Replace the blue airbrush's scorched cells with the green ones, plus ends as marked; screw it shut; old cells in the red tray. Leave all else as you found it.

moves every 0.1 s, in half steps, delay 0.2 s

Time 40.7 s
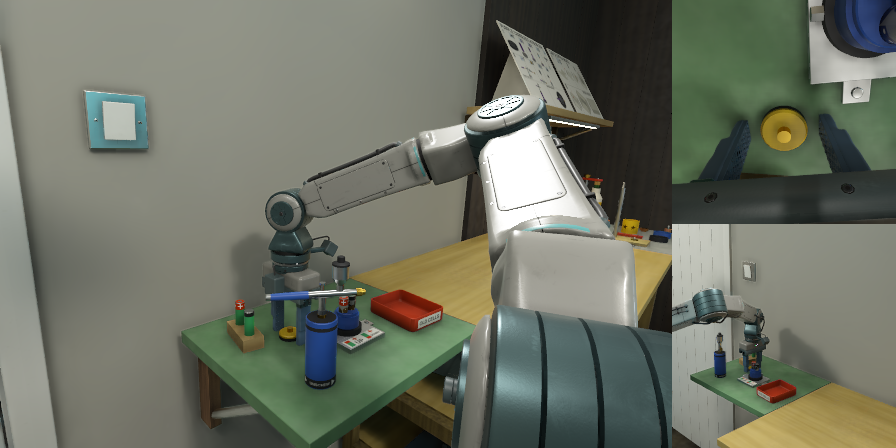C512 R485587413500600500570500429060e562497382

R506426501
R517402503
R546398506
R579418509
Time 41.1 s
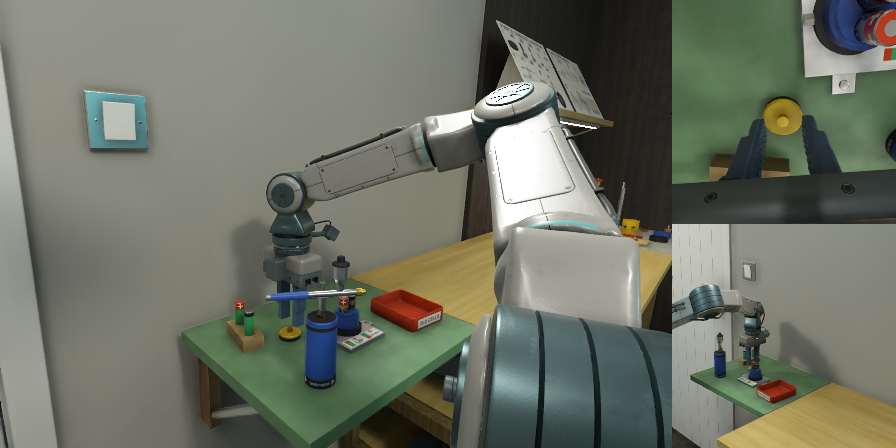C512 R487574413499600500570500429031e564491378

R603452511
R599492509
R571530505
R540550503
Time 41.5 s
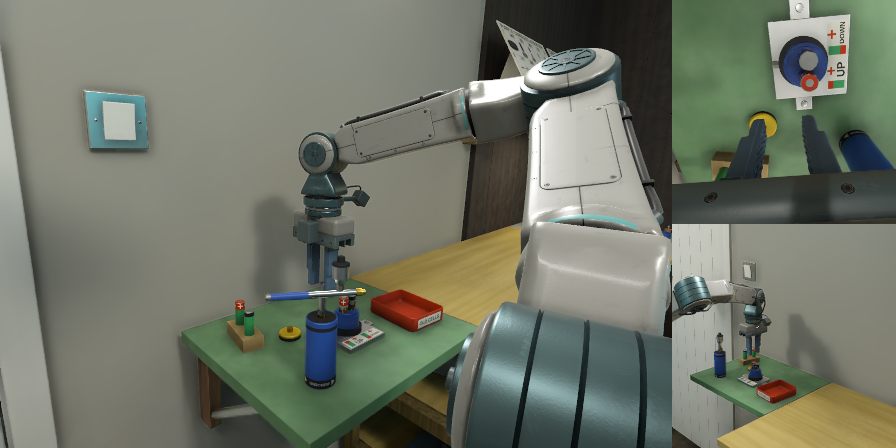C512 R504563415500600500570500429031e577486369

R514552502
R503540500
R499522498
R497506500500500500482
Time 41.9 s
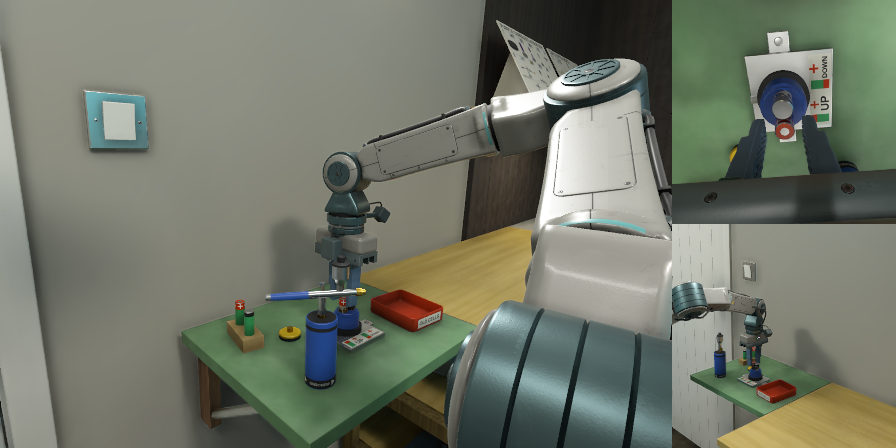C512 R510573415500600500570500429031e581489370

R500500500
hold
hold
hold
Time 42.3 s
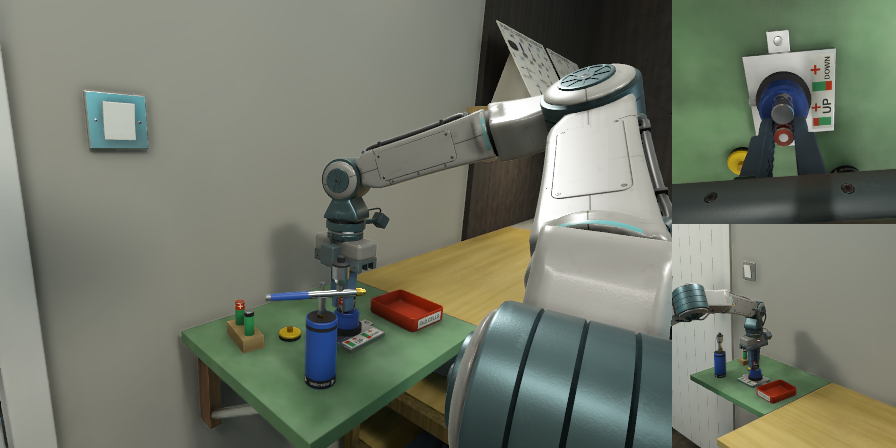C512 R509574415500600499570500429016e580490370

R500500500500500500496
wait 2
R500486500
R500466500
R501432502
R501412502
R501424502
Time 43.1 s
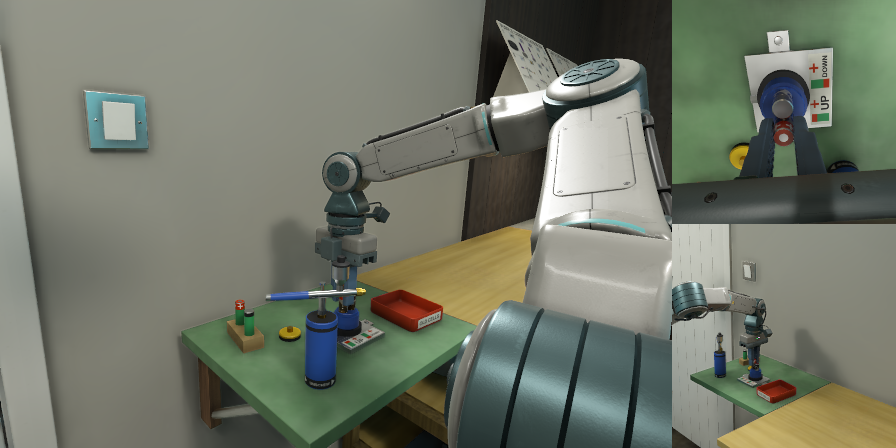C512 R509567415500600500570500429016e580487368

R506454505502498499500
R528484524
R552496546500500500500
R574500567
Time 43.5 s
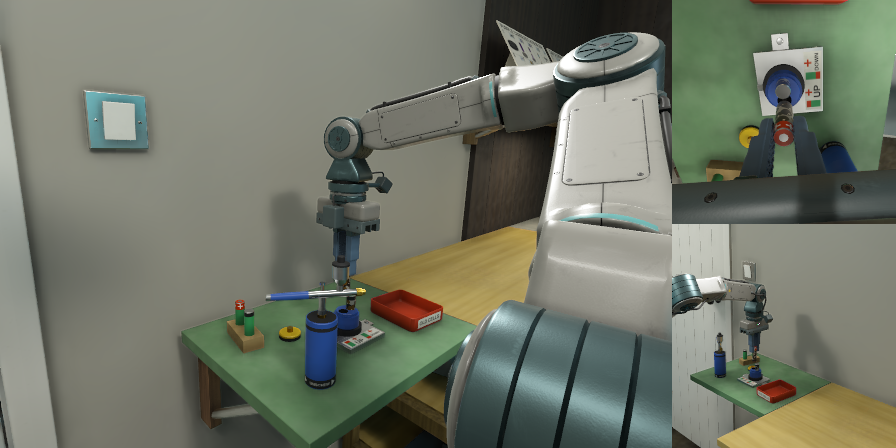C512 R511556417500600500571500429016e581483365

R585500579
R589502581
R584506577
R560526555
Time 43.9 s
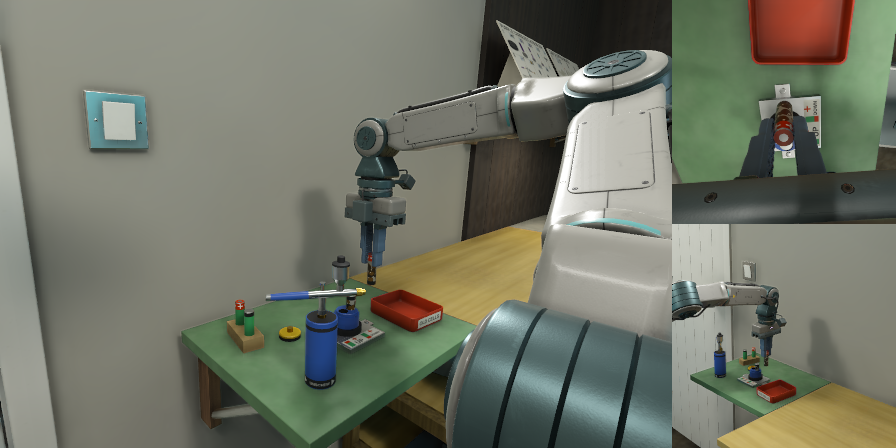C512 R527556432500600500570500429016e585489366

R534544532
R511552512
R502544503
R500526500
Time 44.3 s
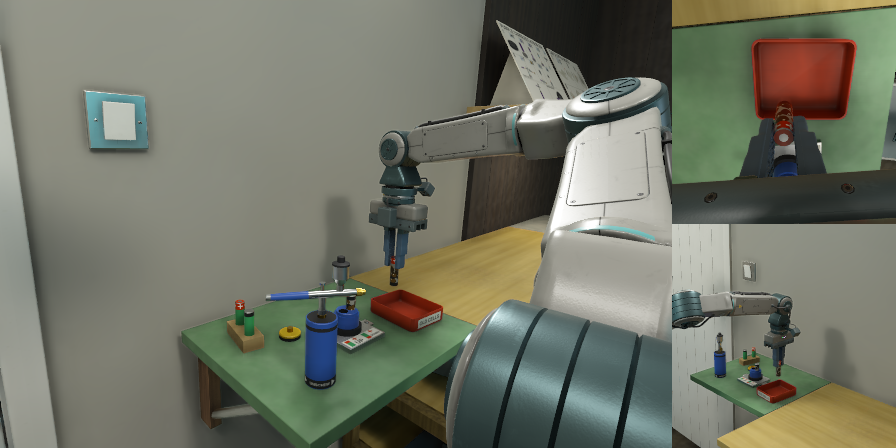C512 R536563440500600500570500429016e587495369

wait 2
R499500498
hold
R500506500
R502514499
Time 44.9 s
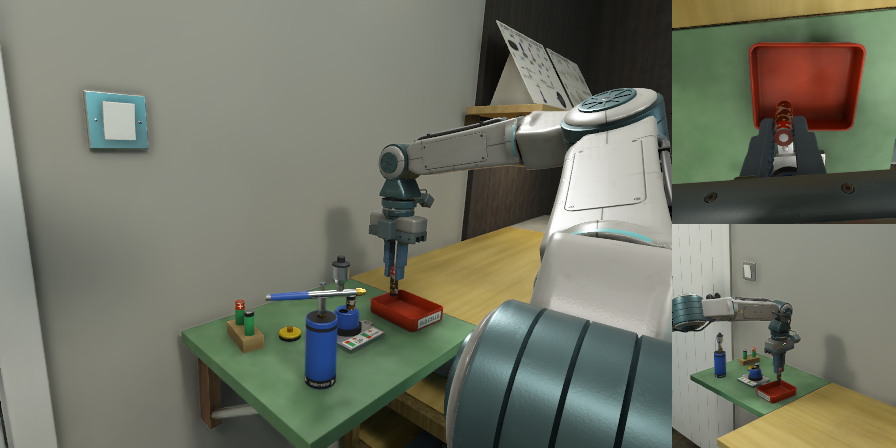C512 R536567440500600500570500429016e588496369

R500530497
R499546498
R498546501
R500530500
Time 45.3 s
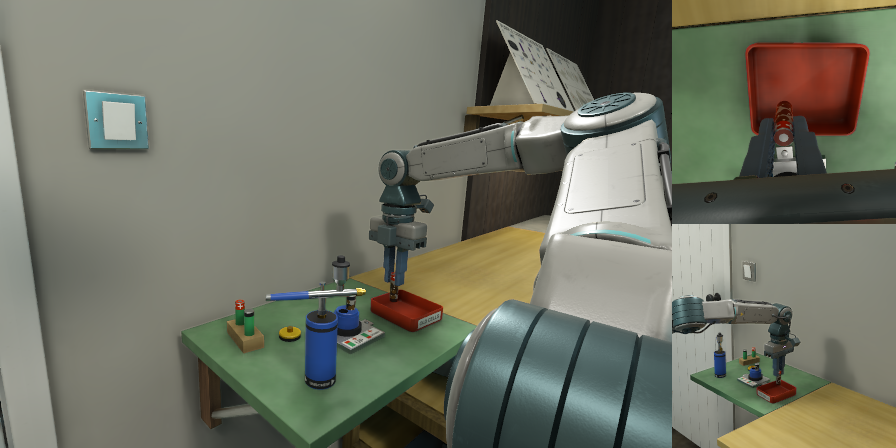C512 R536572439500600500570500429016e588499370

R500512500
hold
hold
R500500500
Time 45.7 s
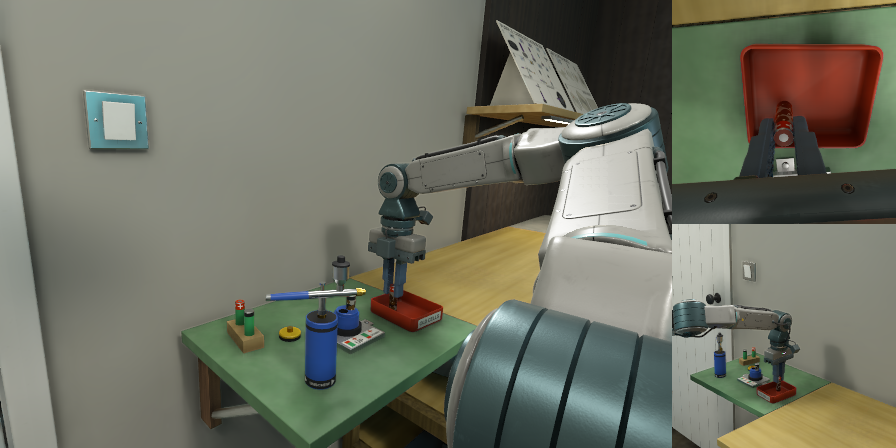C512 R536576440500600500570500429016e588500371

hold
hold
hold
R500500500500500500515
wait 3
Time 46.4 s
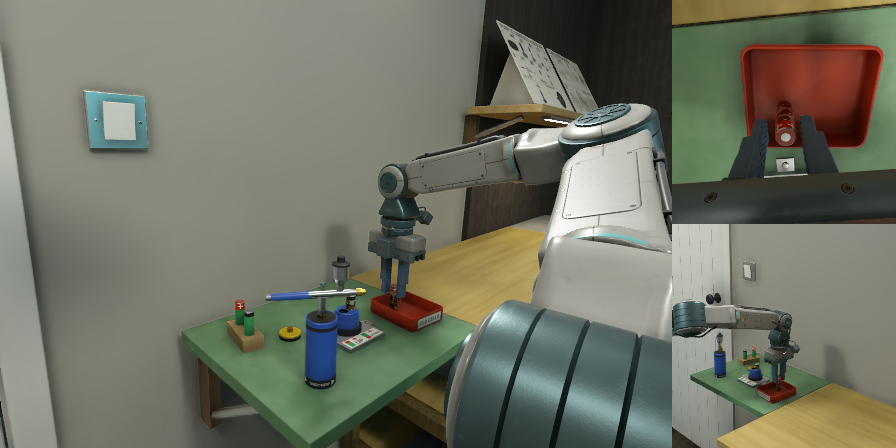C512 R536576440500600500570500429031e589500371

R500494500
R500482500
R496464498
R488446497
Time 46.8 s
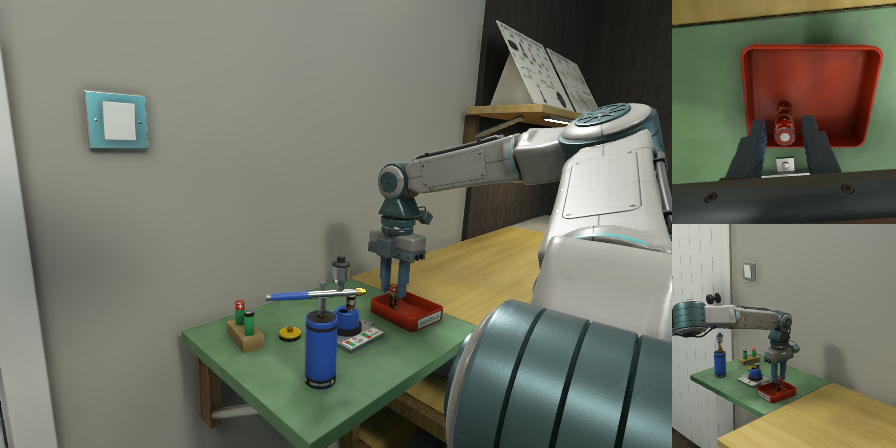C512 R536575440500600500570500429031e588500371

R469446488
R436466478
R405488466
R389498460
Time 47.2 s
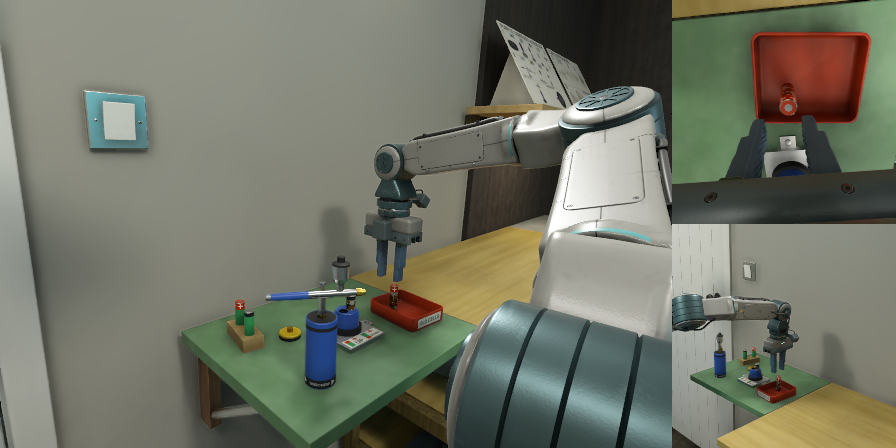C512 R530566437500600500570500429031e585495370

R385498458
R383500457
R382500458
R383500460
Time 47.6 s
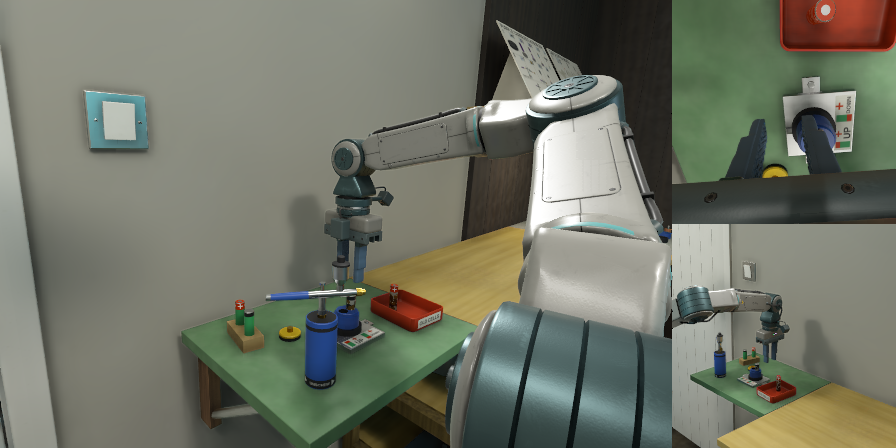C512 R507565429500600500570500429031e574492375

R385500458
R385500458
R385500458
R386500460
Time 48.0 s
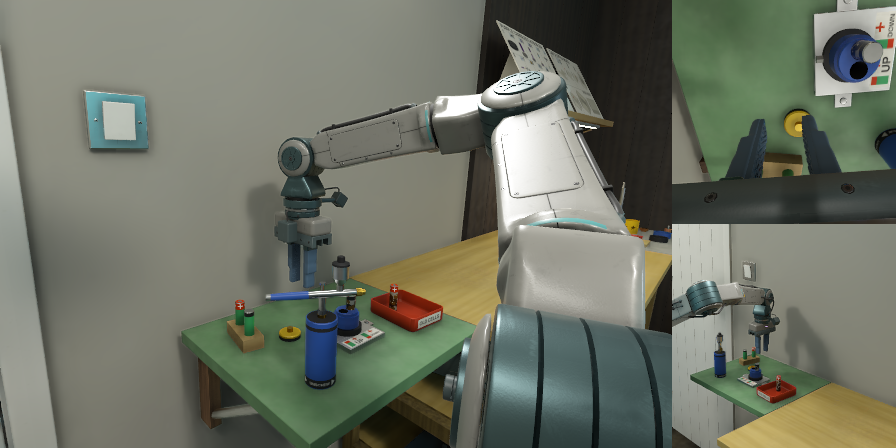C512 R484565421500600500570500429031e560491379

R398506463
R428514474
R459518485
hold
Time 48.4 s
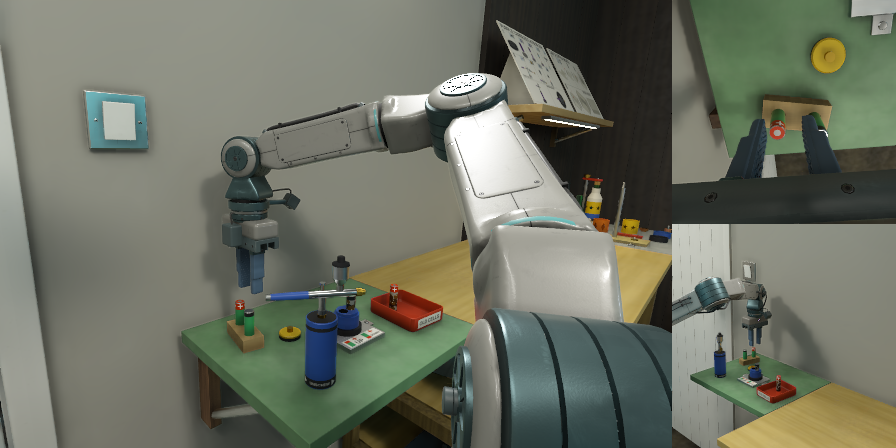C512 R464567414500600500570500429031e545492382

R496502498
hold
hold
R503516500
R504532499
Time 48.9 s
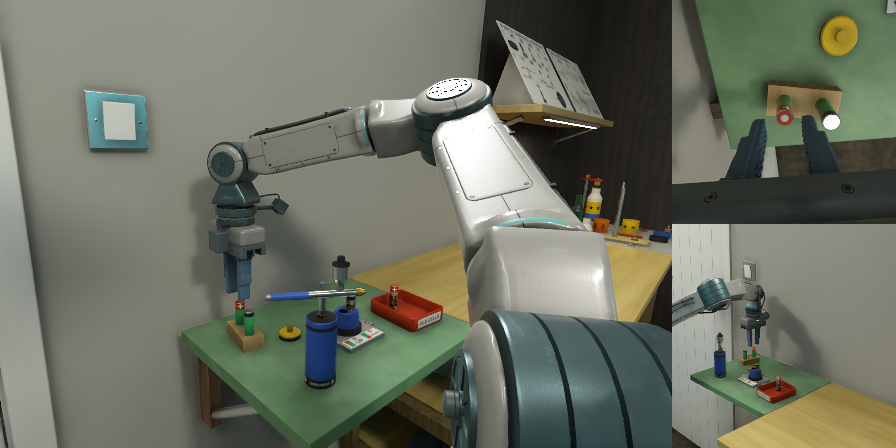C512 R462568413500600500570500429031e543493383

R504542499
R500538500
R500524500
hold
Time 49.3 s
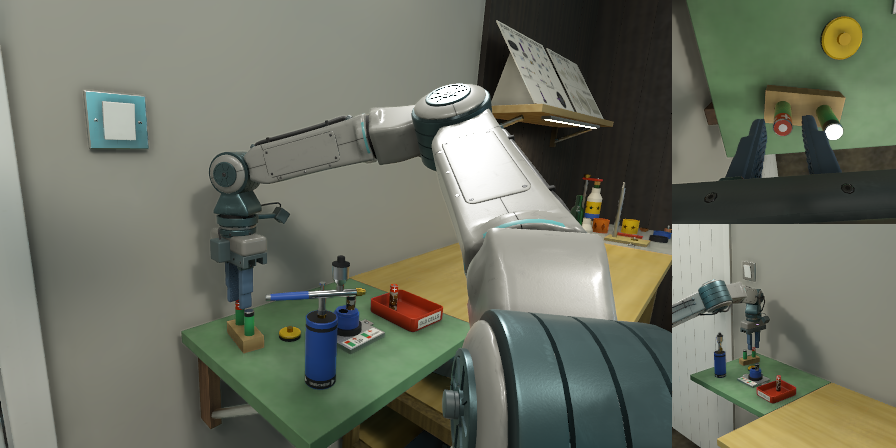C512 R463574413499600500570500429031e543496384

hold
R500500500500500500482
hold
hold
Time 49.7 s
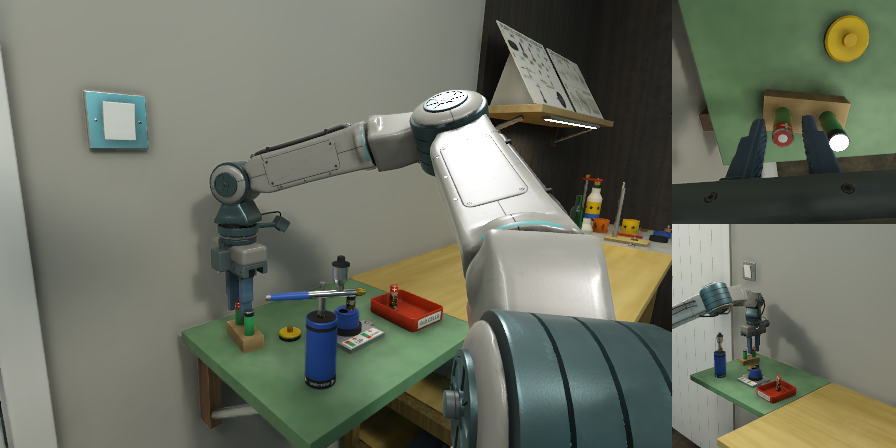C512 R463576413499600500570500429031e543496385

hold
hold
R500500500500500500496
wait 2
R500484500
R500466500
R500430500
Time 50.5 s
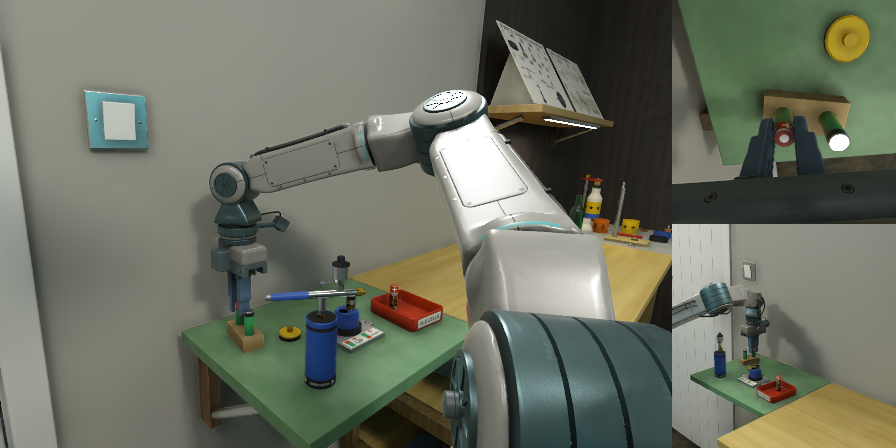C512 R463575413500600500570500429016e543496385

R504406499
R523412501
R550440503
R585470507
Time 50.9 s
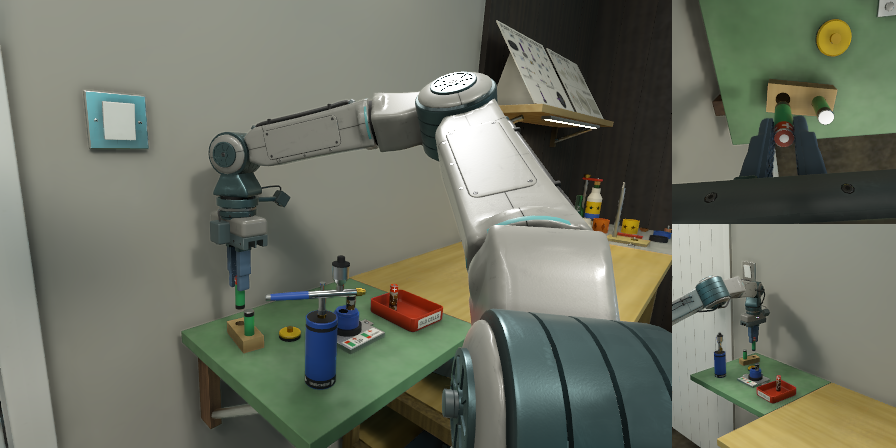C512 R464560413500600500570500429016e545489381

R611488505
R625498504
R626500506
R622500507
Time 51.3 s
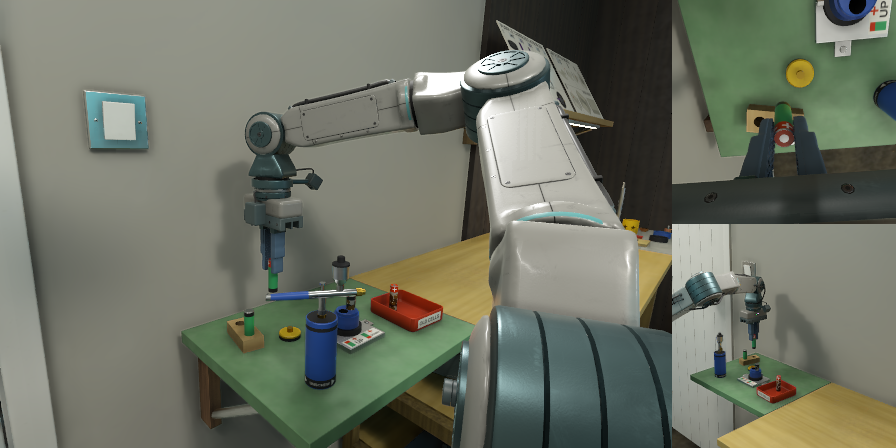C512 R484556414500600500570500429016e562485375

R616500506
R590500503
R556500501
R523500501
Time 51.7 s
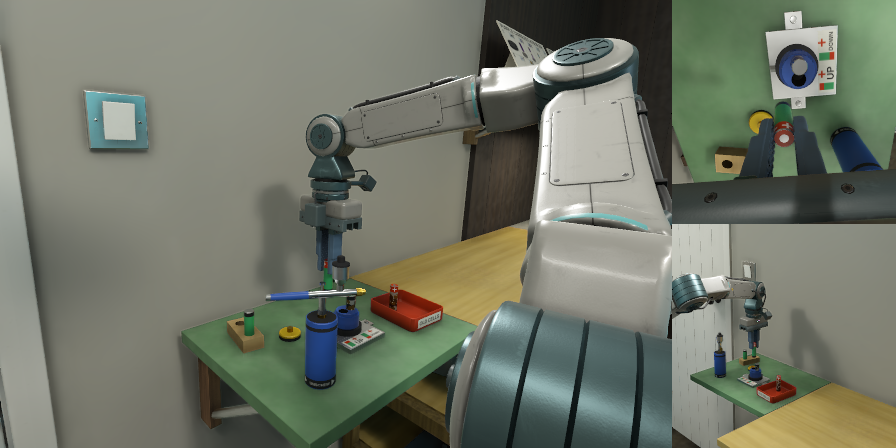C512 R507556415500600500570500429016e579484367

hold
hold
hold
R500506500
R500514500
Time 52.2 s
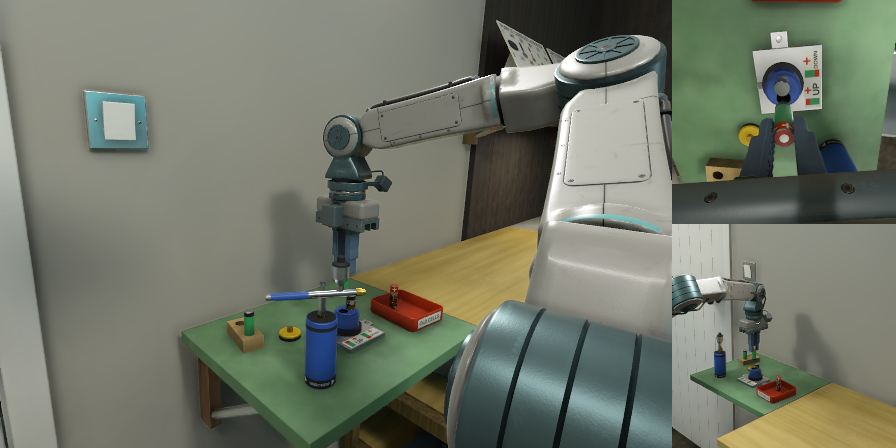C512 R509556415500600500570500429016e580483365

R500534500
R500550500
R500546500
R500530500
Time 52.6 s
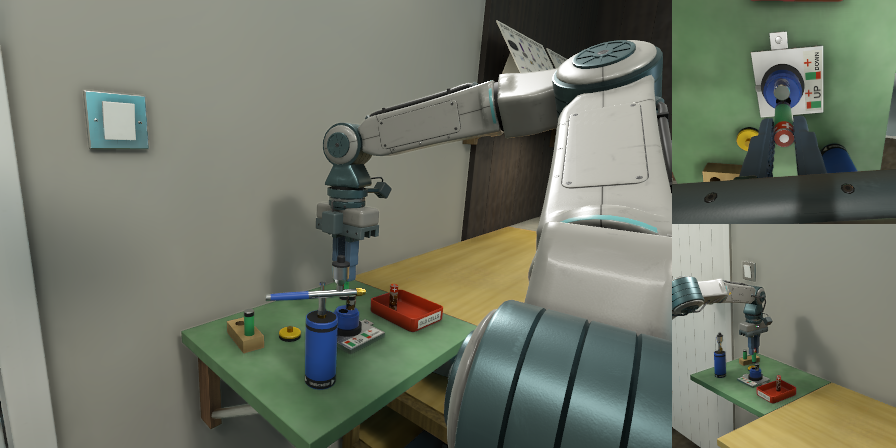C512 R510562415500600500570500429016e581486367

R499512498
hold
hold
R500502500
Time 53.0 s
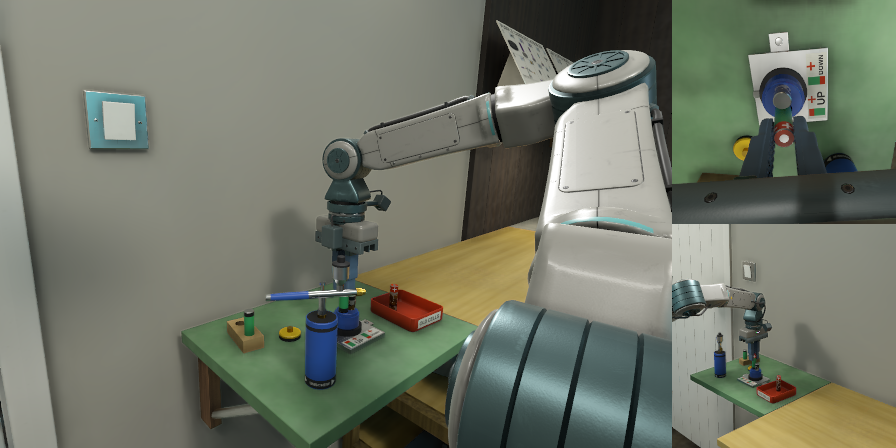C512 R510565415500600501570500429016e581487368

R500498497
hold
hold
R500500500
R500502500
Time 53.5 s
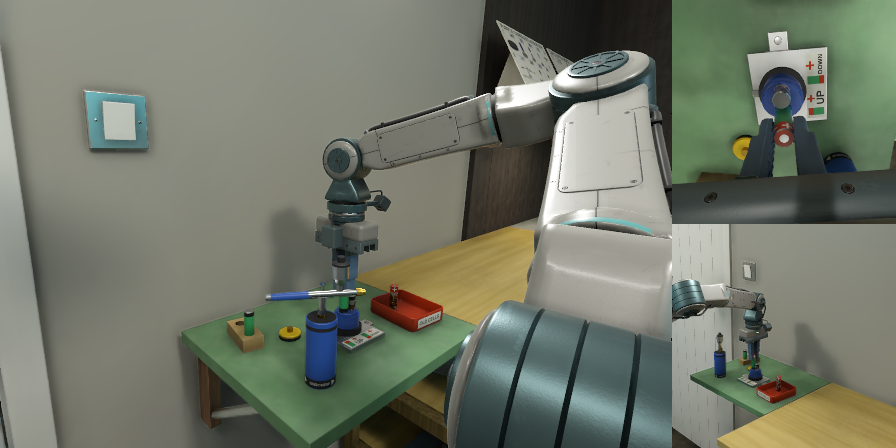C512 R510565415500600500570500429016e581487368

R500506500
R499506498
R500504500
hold
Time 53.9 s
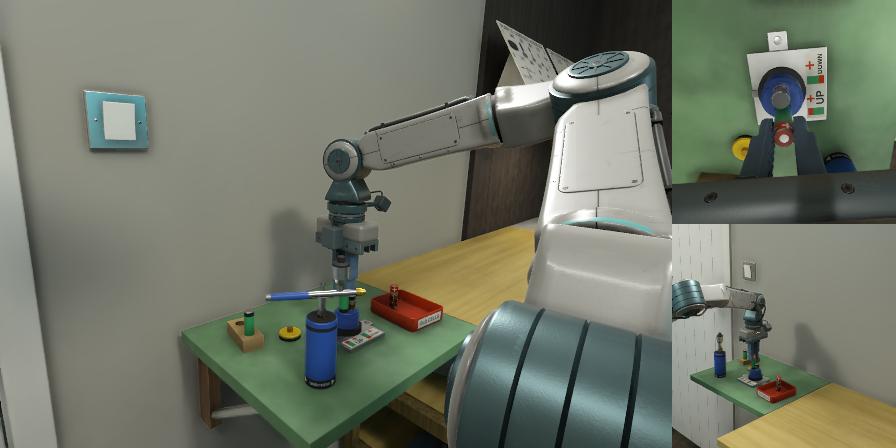C512 R510566415500600500570500429016e581487368

hold
R500506500
R502514499
R502526499
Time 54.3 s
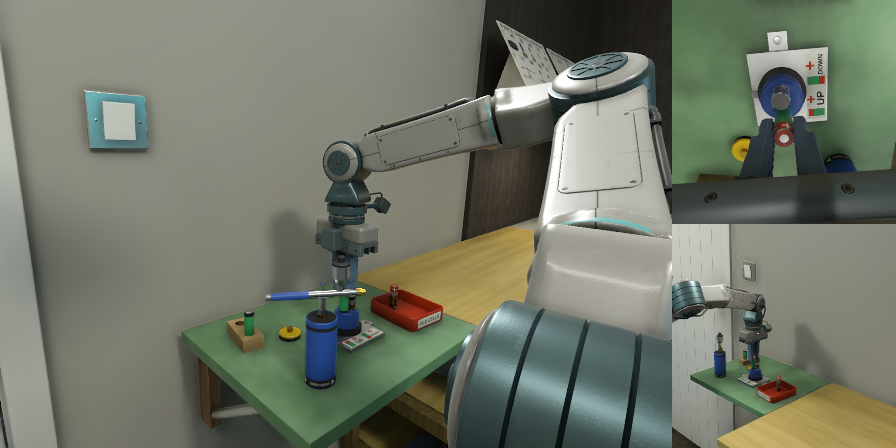C512 R510567415500600500570500429016e581487368

R500534500
R500532500
R500522500
R502510499
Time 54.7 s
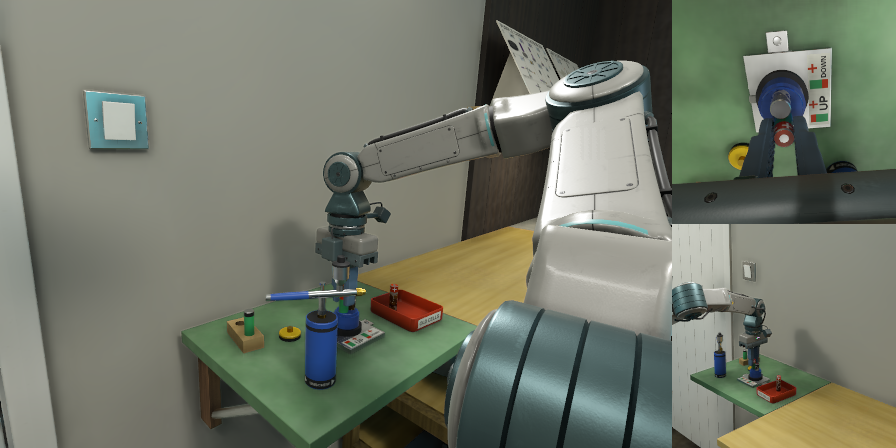C512 R510573415500600500570500429016e581490370

hold
hold
R502502499500500500515
hold
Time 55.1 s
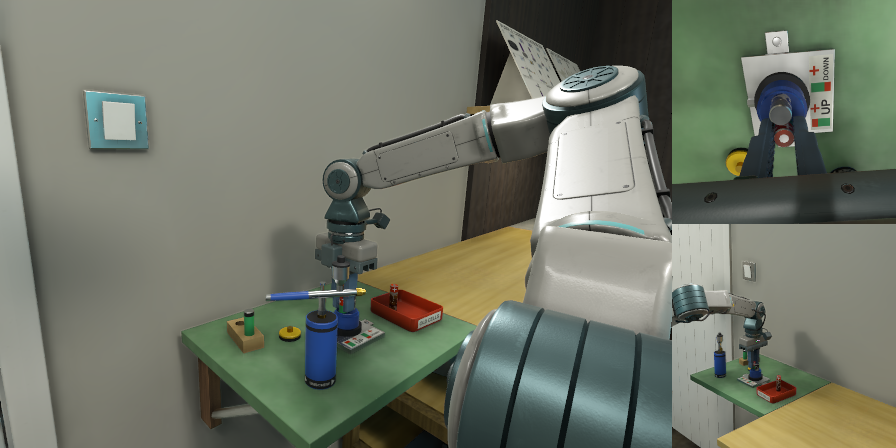C512 R510574415500600500570500429016e581490370

R500500500
hold
hold
R502498503
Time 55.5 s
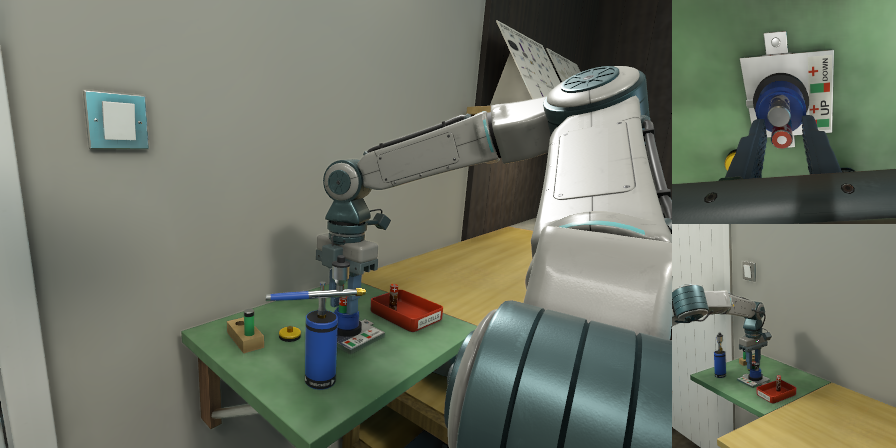C512 R510574415500600500570500429031e581490370

R506496508
R513498515
R517500520
R516500518
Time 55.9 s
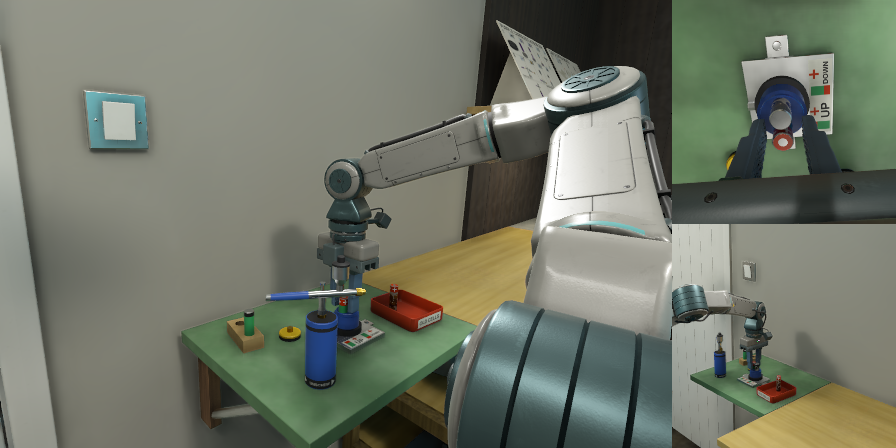C512 R511573416500600500570500429031e582491370

R510500513
hold
R501500502
hold
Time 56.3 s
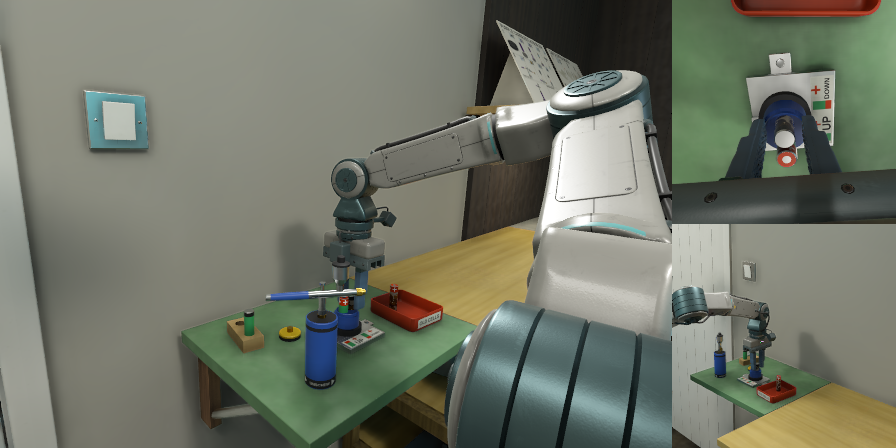C512 R513574419500600500570500429031e582492370

R500498500502500499482
R500500500
R500500500500500500500
hold
hold
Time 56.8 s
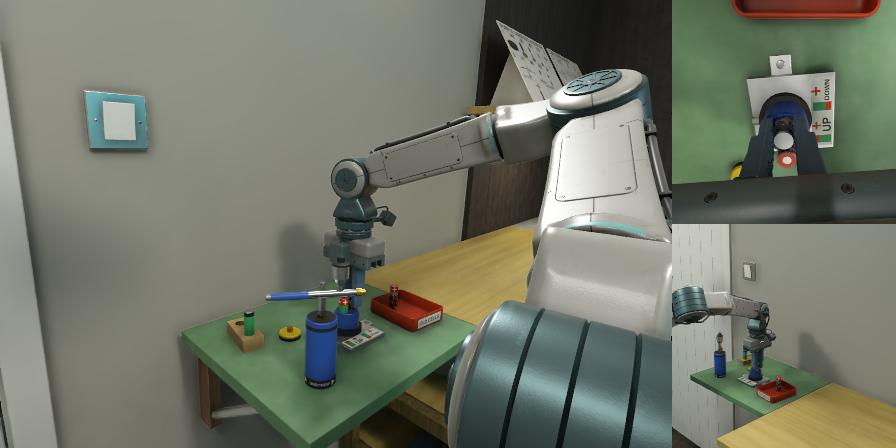C512 R513573419500600501570500429016e582491370

R500500500500500500496
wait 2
R499486498
R499466498
R500428500
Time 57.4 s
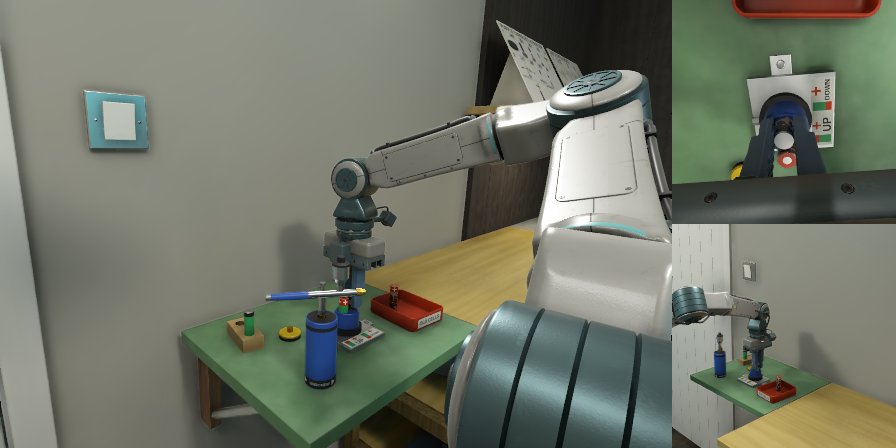C512 R513573419500600500570500429016e582491370

R504402502
R520402507
R543426515
R577460527
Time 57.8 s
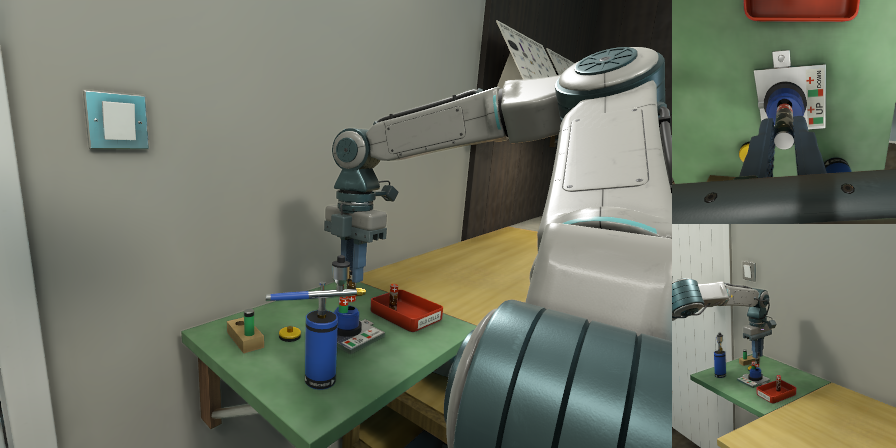C512 R514556420500600501570501429016e582484365

R602486537
R614506543
R607518540
R577548527
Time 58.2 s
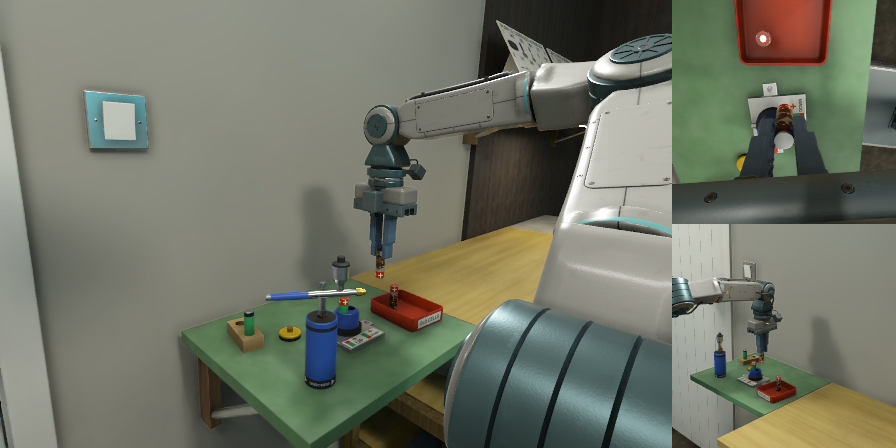C512 R533551426500600500570500429016e590485360

R543574515
R516576505
R504554502e511530512
R500526500
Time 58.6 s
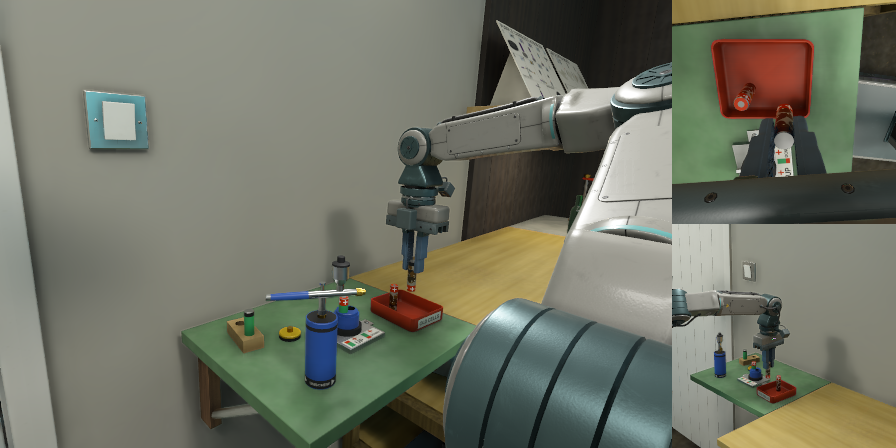C512 R544563430500600500570500429016e596492360

hold
hold
hold
hold
R500508500
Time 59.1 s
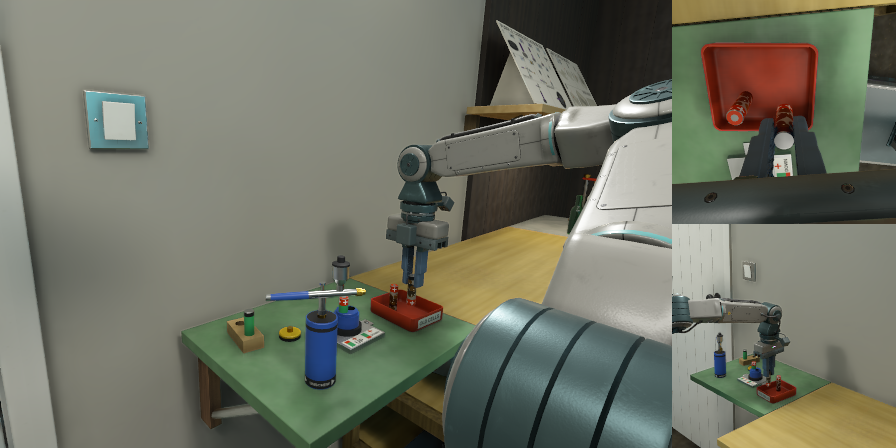C512 R544567430500600500570500429016e596494361

R500522500
R500540500
R499550498
R500540500
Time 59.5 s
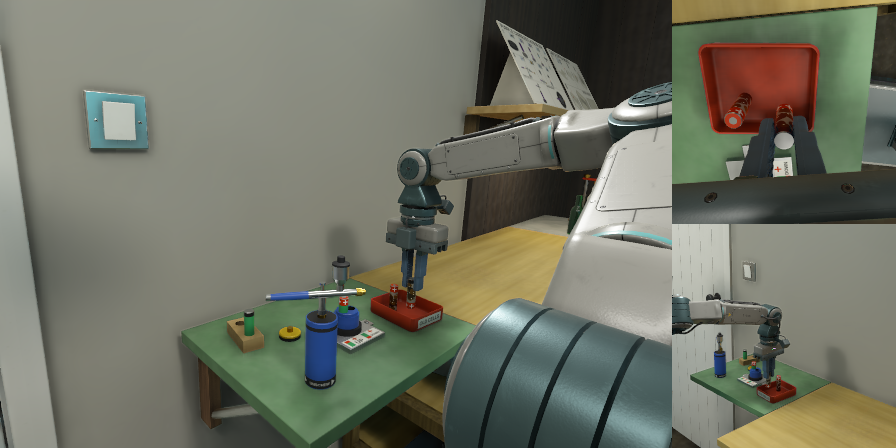C512 R544571430500600500570500429016e597496362

R500520500
hold
hold
R500502500500500500515
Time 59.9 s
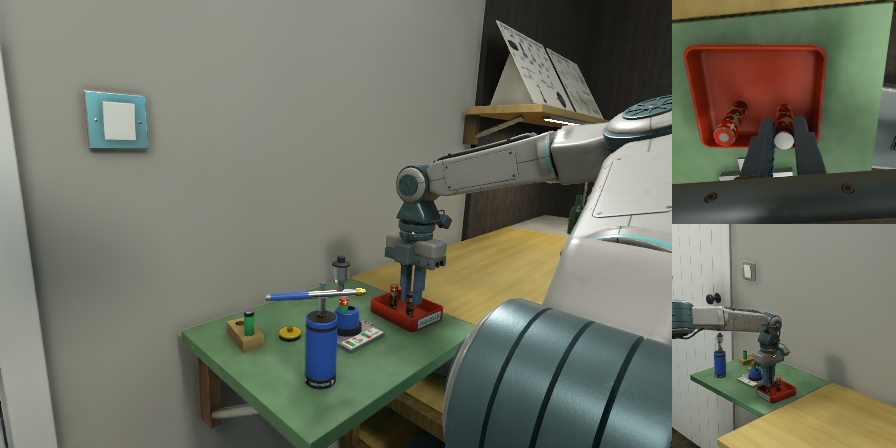C512 R544576430500600500570500429016e597498363

hold
hold
hold
R500496500
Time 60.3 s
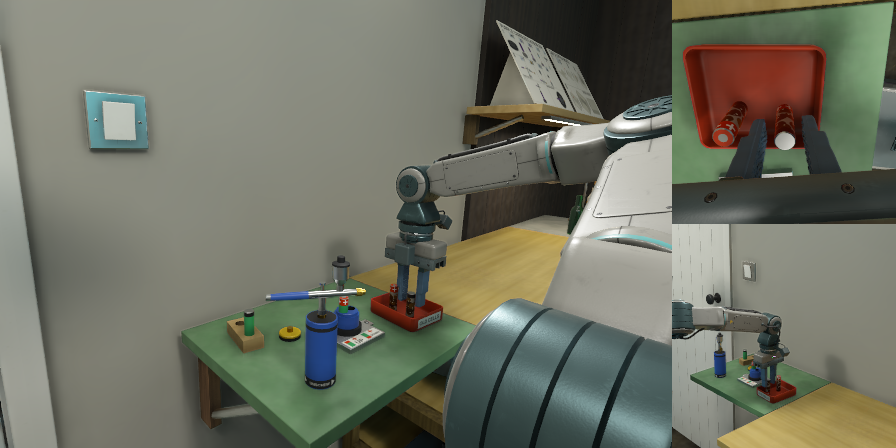C512 R544576430500600500570500429031e597498363

R500484500
R499468498
R492450496
R477442492
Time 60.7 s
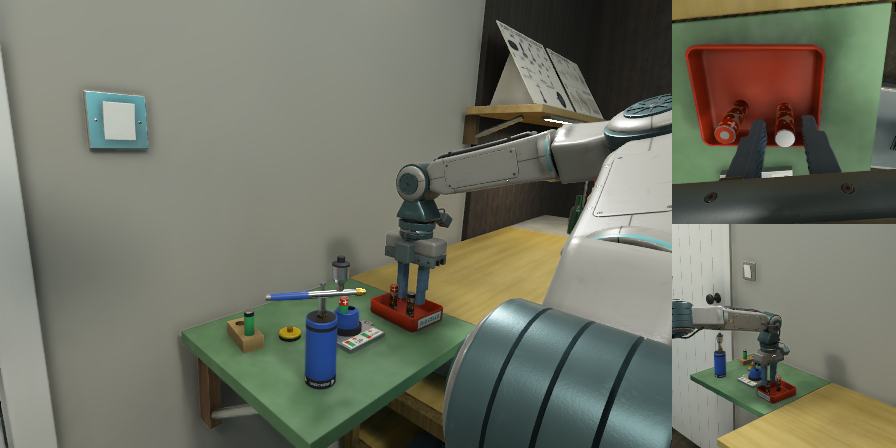C512 R544574430500600501570500429031e597497362

R444458482
R411482471
R390496462
R383498460
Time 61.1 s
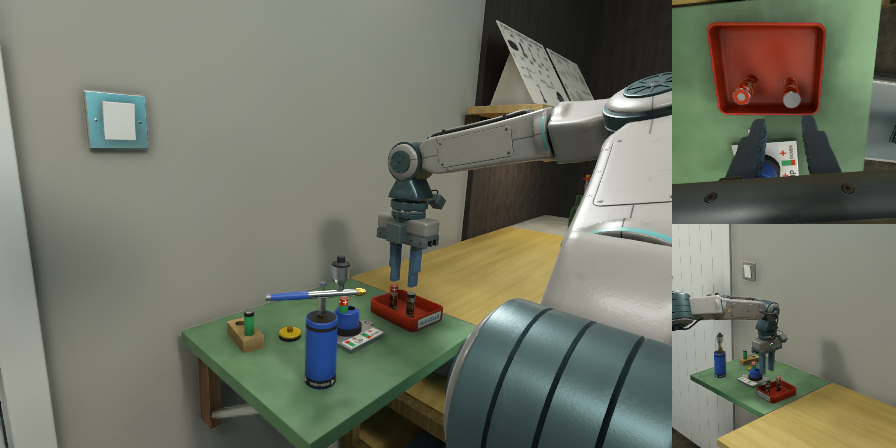C512 R534565427500600501570500429031e593492363

R382500458
R383502460
R383500460
R383498460
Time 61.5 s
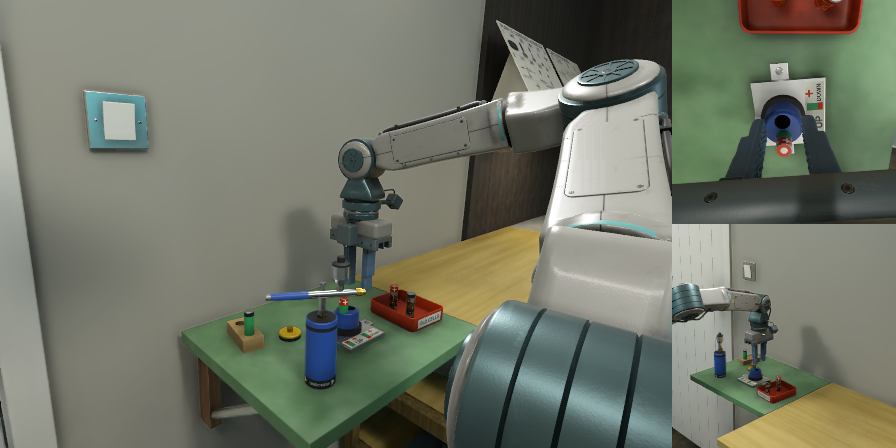C512 R510566419500600501570500429031e581488369

R383500460
R383500460
R386500460
R391502461
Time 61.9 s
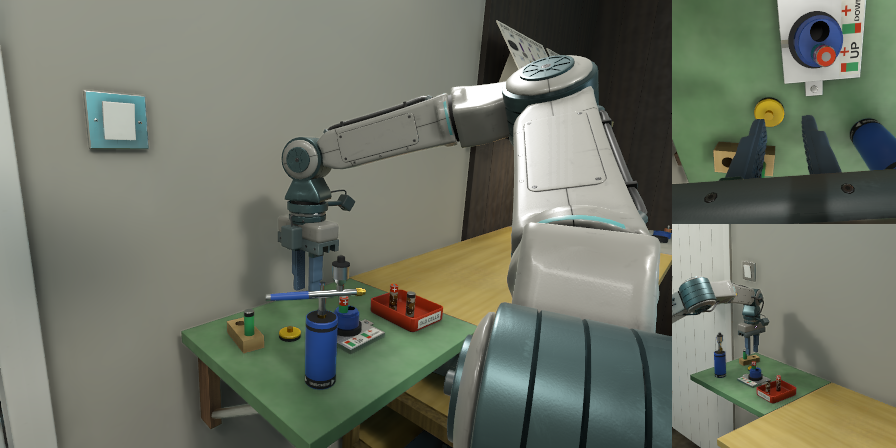C512 R487565411500600500570500429031e565487375

R419512471
R450518482
R480514493
hold
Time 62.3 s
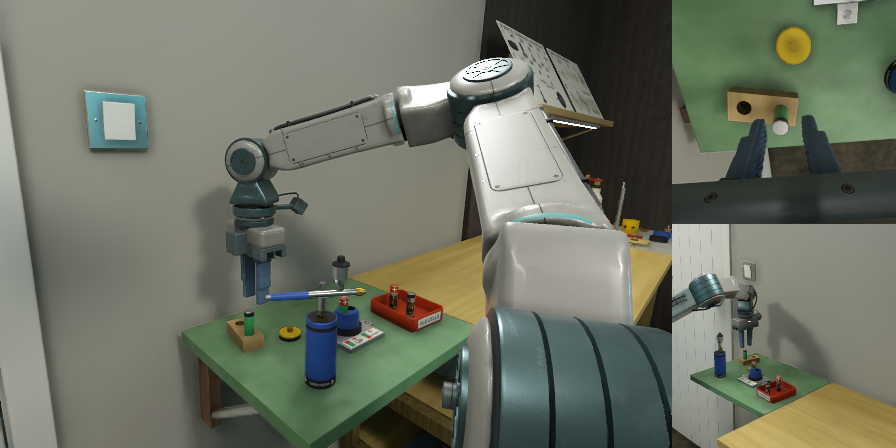C512 R470567405500600500570500429031e552488379

hold
hold
R500516500
R499532498
R500542500
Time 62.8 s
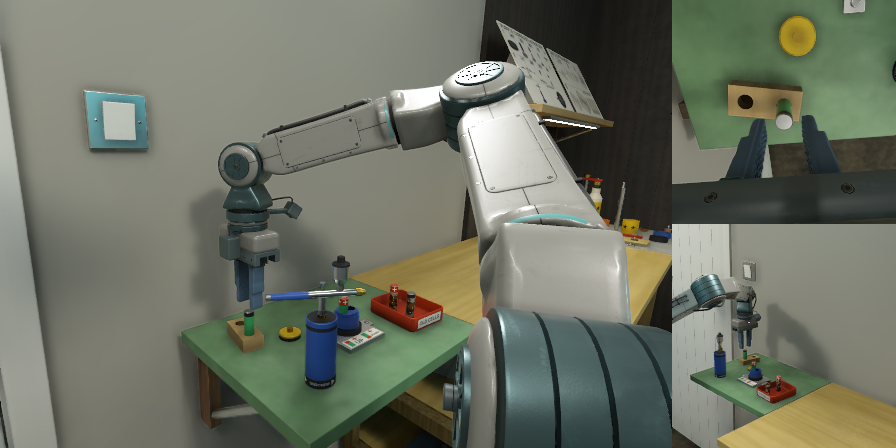C512 R469568404500600500570501429031e551489380

R500536500
R500524500
hold
R500500500
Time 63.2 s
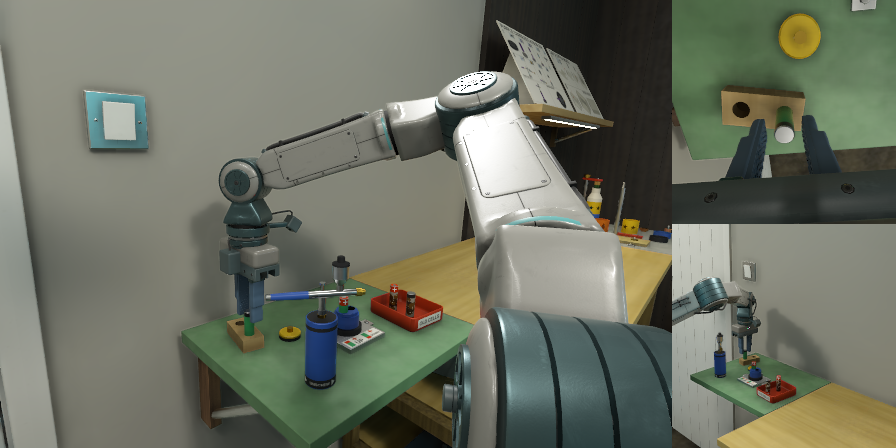C512 R469576404500600500570500429031e550492382

hold
R500498500499500498483
hold
R500500500
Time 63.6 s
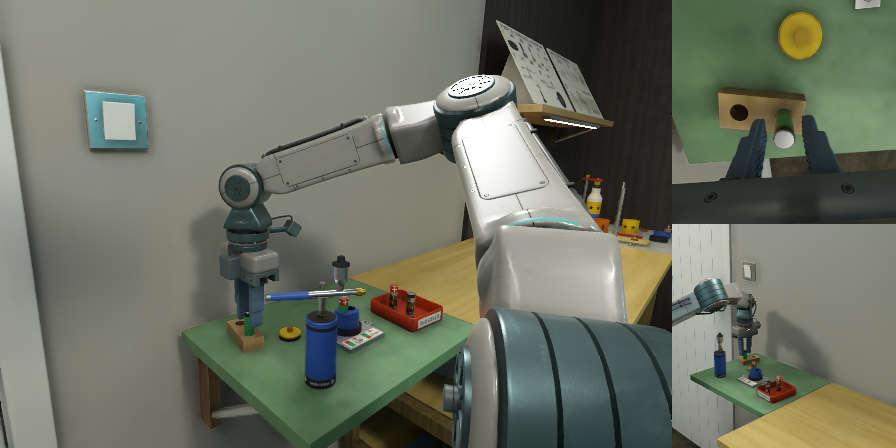C512 R469576404500600500570500429031e550492382

hold
hold
hold
hold
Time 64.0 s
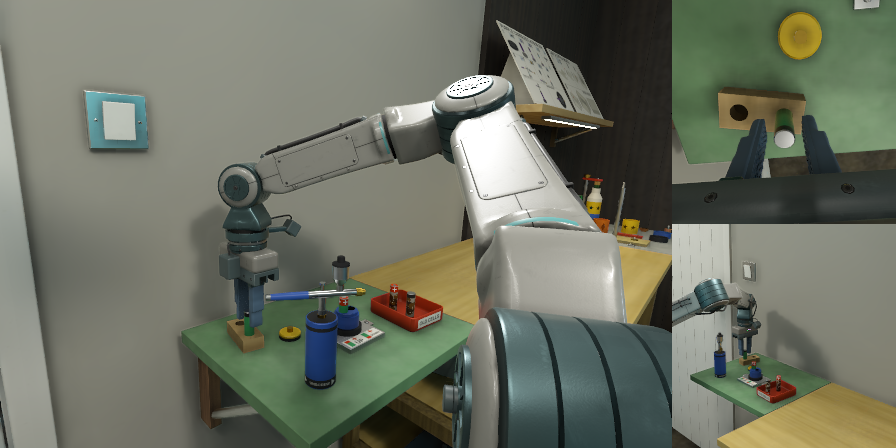C512 R469576404500600500570500429016e550492382

R500500500500500500496
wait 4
R500488500
R500472500
R504438502501502502500
R512414503
